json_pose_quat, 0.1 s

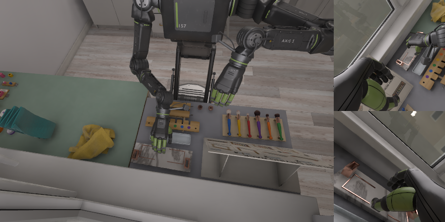R 572 -60 69, 40 1 -92, 92 3 40, 43, tips 39 27 122, 21 85 126, 4 85 125, -13 86 122, -27 84 110. L 411 145 291, 0 0 -100, -92 40 0, 38, tips 15 -20 125, 21 -73 125, 4 -73 126, -12 -74 122, -27 -76 109. Base. Camera 819 71 871, -46 -17 -87, -20 98 -8
{"right": {"position": [0.572, -0.060, 0.069], "rotation": [0.141, 0.680, 0.704, 0.145], "gripper": 0.043, "thumb": [0.039, 0.027, 0.122], "index": [0.021, 0.085, 0.126], "middle": [0.004, 0.085, 0.125], "ring": [-0.013, 0.086, 0.122], "little": [-0.027, 0.084, 0.110]}, "left": {"position": [0.411, 0.145, 0.291], "rotation": [0.001, 0.550, -0.835, 0.001], "gripper": 0.038, "thumb": [0.015, -0.020, 0.125], "index": [0.021, -0.073, 0.125], "middle": [0.004, -0.073, 0.126], "ring": [-0.012, -0.074, 0.122], "little": [-0.027, -0.076, 0.109]}, "base": [0.000, 0.000, 0.000]}

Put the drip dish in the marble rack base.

{"right": {"position": [0.553, -0.056, 0.072], "rotation": [0.100, 0.688, 0.711, 0.107], "gripper": 0.060, "thumb": [0.017, 0.009, 0.125], "middle": [0.004, 0.084, 0.125], "little": [-0.026, 0.083, 0.110]}}
